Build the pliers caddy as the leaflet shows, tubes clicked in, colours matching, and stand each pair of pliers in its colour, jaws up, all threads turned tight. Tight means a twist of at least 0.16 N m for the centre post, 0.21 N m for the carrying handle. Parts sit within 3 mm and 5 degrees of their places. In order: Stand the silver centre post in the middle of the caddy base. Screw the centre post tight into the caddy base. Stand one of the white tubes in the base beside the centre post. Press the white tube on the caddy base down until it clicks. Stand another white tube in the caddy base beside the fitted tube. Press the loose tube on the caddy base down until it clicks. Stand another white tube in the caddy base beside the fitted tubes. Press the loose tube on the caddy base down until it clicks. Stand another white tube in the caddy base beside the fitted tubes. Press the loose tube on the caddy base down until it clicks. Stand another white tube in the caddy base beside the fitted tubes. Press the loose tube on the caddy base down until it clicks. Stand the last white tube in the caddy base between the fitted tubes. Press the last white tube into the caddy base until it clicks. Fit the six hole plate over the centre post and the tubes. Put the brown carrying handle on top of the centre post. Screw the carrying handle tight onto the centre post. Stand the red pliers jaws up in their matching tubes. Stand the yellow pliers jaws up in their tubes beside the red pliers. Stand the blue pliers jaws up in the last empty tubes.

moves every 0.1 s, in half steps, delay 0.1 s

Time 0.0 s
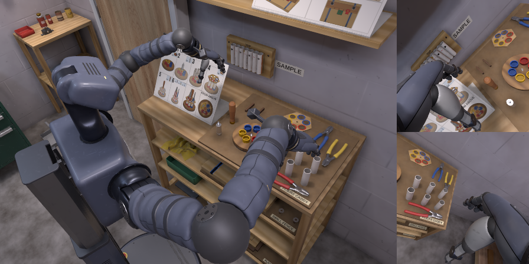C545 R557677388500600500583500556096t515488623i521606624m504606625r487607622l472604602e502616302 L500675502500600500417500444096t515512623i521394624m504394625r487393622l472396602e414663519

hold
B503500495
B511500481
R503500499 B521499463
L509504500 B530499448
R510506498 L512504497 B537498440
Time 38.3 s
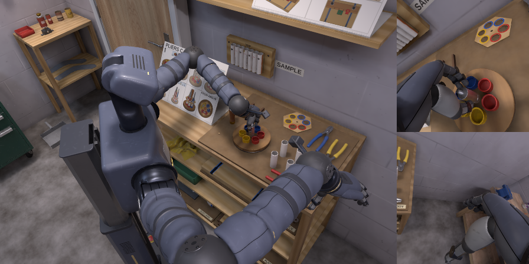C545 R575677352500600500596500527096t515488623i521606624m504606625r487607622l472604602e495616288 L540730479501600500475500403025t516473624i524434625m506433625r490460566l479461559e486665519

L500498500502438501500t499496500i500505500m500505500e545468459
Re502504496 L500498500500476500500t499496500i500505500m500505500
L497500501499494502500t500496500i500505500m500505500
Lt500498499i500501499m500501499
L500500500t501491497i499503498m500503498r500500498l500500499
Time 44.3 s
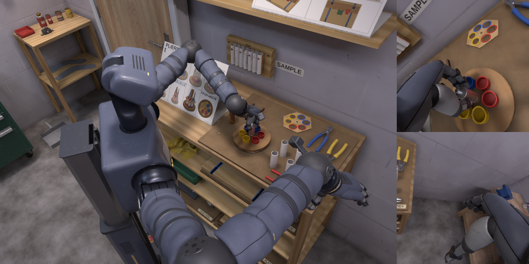C545 R575677351500600500596500527096t515488623i521606624m504606625r487607622l472604602e495617288 L540730479500600500422500437017t517470624i523439625m506437625r491460560l479461554e476658526

L499500502500608500500r500499497l500499498
L499500502500602500500
L499500502498588499500e445486518
L499500502498578499500t499485495r499499499l500499499
L499500502500570500500e484474501
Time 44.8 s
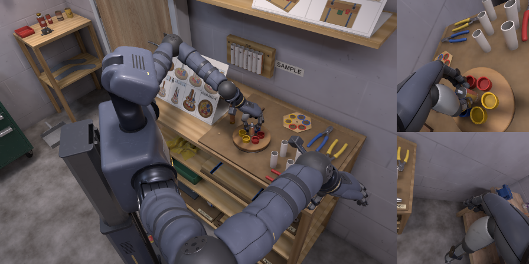C545 R575677352500600500596500527096t515488623i521606624m504606625r487607622l472604602e495616288 L540730478500600501402500520017t517470624i524438625m506437625r490459557l479459552e459654533

L501500503500562500500
L501500503498558499500t498486495r500499499l500499499
L501500503498556499500e501528503
L503500504500560500500e498554508
L503500504499566502500e513566501
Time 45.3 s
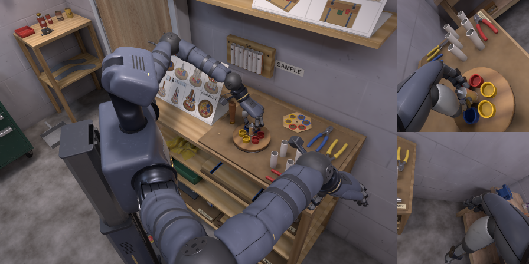C545 R575676351500600500596500527096t515488623i521606624m504606625r487607622l472604602e496616288 L540730479500600501428499569017t516470624i523439625m506437625r490458556l478458551e458657533

Re501506498 L504500502499572502500e522566495
L502498501500574500500
L502498501497574501500t499486496i499508498m500506498
L504498502499566502500t499493498i500504499m500503499
L502498501500552500500t500501500i500499500m500500499
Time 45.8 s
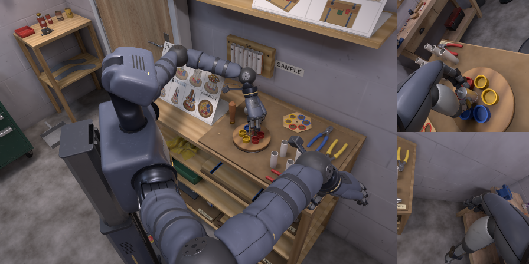C545 R575677352500600500596500527096t515488623i521606624m504606625r487607622l472604602e496617288 L540730479500600500485500599017t516470624i524438626m506437625r490458556l478458551e468668530

L503498499500510500500t500502500i499498500m500498500
L502500501499458502500t499503500i499497500m500497500
L499500502500424500500t499503500i500496500m500496501
L497498501500414500500t499504500i500493500m500495500r500501502l500501502e445474523
L498498499500418500500t499503500m500496500r500501504
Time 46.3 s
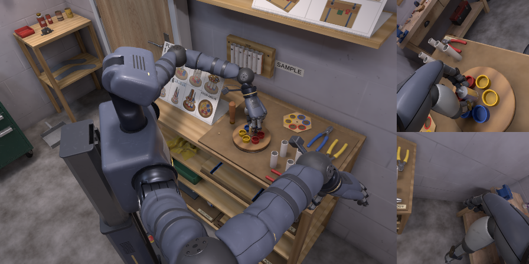C545 R575677352500600500596500527096t515488623i521606624m504606625r487607622l472604602e496617288 L540730479500600501451499587027t516475624i524433626m506432625r490458557l478458551e461666533

L501498498498426499500i500497500l501502505e469468510
L501500498498432499500r500501506l500501503
L501500498500434500500l501502504e487496505
L498502499500434500500r500501505l501502503e491524505
Re498504499 L500500500500432500500r500500502l501501503e497536501
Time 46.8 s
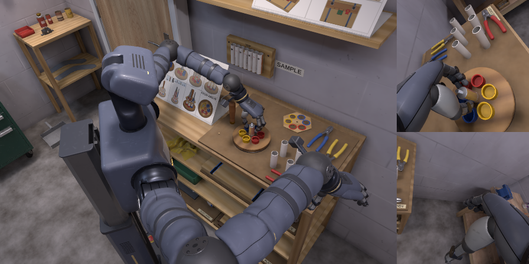C545 R575677352500600500596500527096t515488623i521606624m504606625r487607622l472604602e496616288 L540730478500600501408500540032t515477624i524430626m506430625r490460564l479461557e455664535

L502500501500424500500r500500502e508546497
L502498501501412498500
L502500501501406498500l500500501
L503498499501406498500t500499501i500504500m500502500
L503500499500404500500t500496501i500506500m500505500
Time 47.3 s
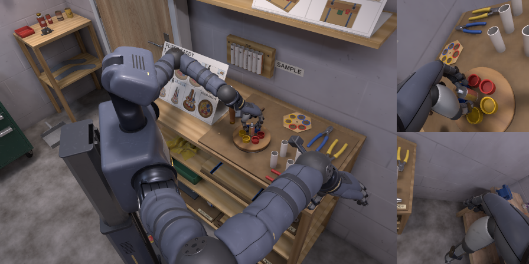C545 R575677352500600500596500527096t515488623i521606624m504606625r487607622l472604602e496617288 L540730479501600500407501463031t515477624i524430626m506430625r490460566l479461559e464673531

L500502500500404500500i500506500e584516458
L500500500502434501500t500494500i500506500m500505500
Lt499494500i500506500m500505500
Lt499494500i500506500m500505500
Lt500496499i500502499m500501499
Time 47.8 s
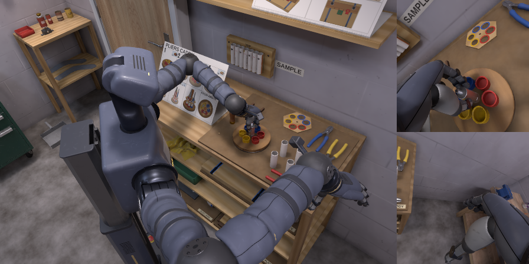C545 R575677352500600500596500527096t515488623i521606624m504606625r487607622l472604602e496617288 L541730479501600501434501424019t515471625i524438626m506437626r490460566l479461560e476675525

Lt501490497i499505498m500503498r500500498l500499499
L500502500500518500500t501484495i498508497m500506497r500500497l501500497
L500500500500542500500t501480493i498510496m500509496l501500497
L499500502500564500500r500500497l501500497
L499500502500578500500t501480493i498511496m500509496r500500497l501500497
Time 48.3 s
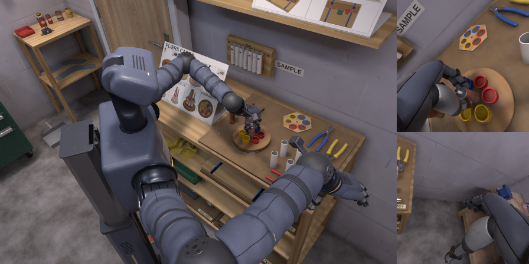C545 R575677352500600500596500527096t515488623i521606624m504606625r487607622l472604602e496617288 L540730479500600501416501446016t516469625i524439625m506437625r490460563l479461556e469674529

L499500502500584500500i498511497m500509497r500500497e431482529
L499500502500586500500r500500497l500500498
L501500503500578500500
L501500503498568499500r500499497l500499498
L501500503498562499500
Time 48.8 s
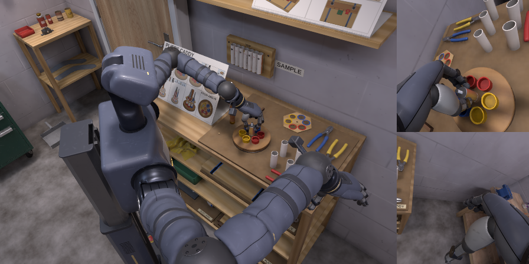C545 R575677351500600500596500527096t515488623i521606624m504606625r487607622l472604602e496617288 L540730479500600501401500516016t516470625i524439626m507438625r491460559l479461553e455670534

L502500501500562500500
L502500501499560502500r499499499l500499499
L502500501499560502500
L502498501500550500500e510496498
L502498501500536500500r500499499l500499499
